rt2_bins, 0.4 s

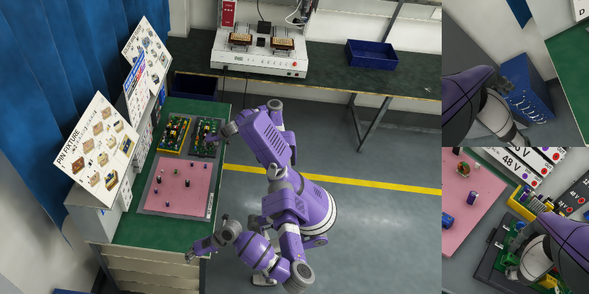R 448 -352 45, 5 -2 -100, 99 -10 6, 20, tips 14 29 124, 24 64 126, 6 65 125, -11 42 57. L 420 380 197, 0 0 -100, -97 -26 0, 96, tips 15 12 123, 21 -106 124, 4 -106 125, -13 -107 122. Base. Camera 373 950 1480, 1 -68 -73, -100 -7 6

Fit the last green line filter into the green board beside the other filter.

0 128 128 128 128 128 128 167 128 127 128 128 129 127 128 129 128 129 127 133 128 128 128 128 128 128 0 128 128 128 128 128 128 128 128 128 128 128 128 128 128 128
